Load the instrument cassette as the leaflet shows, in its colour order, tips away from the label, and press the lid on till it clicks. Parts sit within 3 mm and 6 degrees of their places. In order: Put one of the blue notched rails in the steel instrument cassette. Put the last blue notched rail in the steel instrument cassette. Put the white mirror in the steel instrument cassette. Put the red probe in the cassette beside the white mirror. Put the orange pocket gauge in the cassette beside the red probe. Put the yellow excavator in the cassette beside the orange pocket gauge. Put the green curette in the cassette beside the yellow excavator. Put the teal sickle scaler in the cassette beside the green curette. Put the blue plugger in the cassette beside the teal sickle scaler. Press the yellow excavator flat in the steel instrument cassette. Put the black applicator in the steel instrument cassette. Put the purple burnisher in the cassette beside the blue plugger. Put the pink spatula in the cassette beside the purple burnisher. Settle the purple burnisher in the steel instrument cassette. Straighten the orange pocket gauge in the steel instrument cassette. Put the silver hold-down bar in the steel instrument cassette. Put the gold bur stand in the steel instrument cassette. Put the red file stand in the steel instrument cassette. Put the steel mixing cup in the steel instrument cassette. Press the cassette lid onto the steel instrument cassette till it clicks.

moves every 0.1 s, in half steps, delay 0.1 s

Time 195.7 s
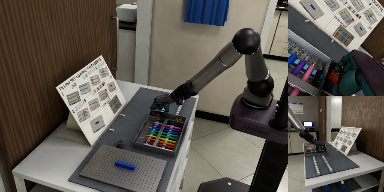C529 R531690548482598507407480531021t514522624i515571626m507545563r490543556l478542551e605575502

Rt501500500m500499506r500499503l500499503
Rm500500506r500498507l501498505
R502496502m500500506l500499503
R502478500m500500505r500500504l500500503
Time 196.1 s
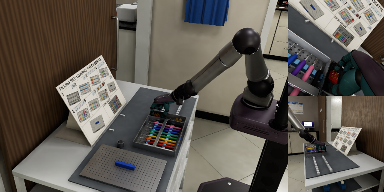C529 R531690548482598507407480531021t515522624i515572626m507544569r490541561l478540555e605575502

R499460494m500499504r500500502l500500502
R478452469498496498500m500500502r500500502
R457458440497492494500
R434472414498488490500m499500501l501500501
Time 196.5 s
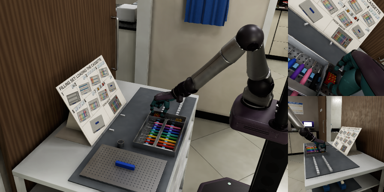C529 R529685545482598506407481530021t515522624i515572626m507543573r490541565l478540558e610570505

R424484402498488490500r500500501
R419494396498486490500
R419496394496486490500l500499501
R418498392496486490500
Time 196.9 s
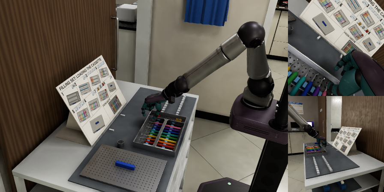C529 R517682528488599504404487523020t515522624i515572626m506543574r490541566l479540559e608571507

R418496392496486490500
R418498392498486490500
R419496394498486490500
R421498396496486490500
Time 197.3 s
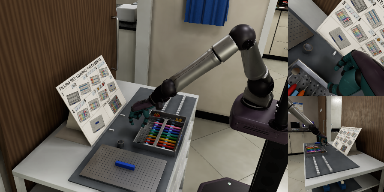C529 R502682510494600502401494515020t515522624i515572626m506543574r490541566l478539560e599576509

R424500402496486490500
R440510421497490492500
R458520444497492496500
R481518471498496498500
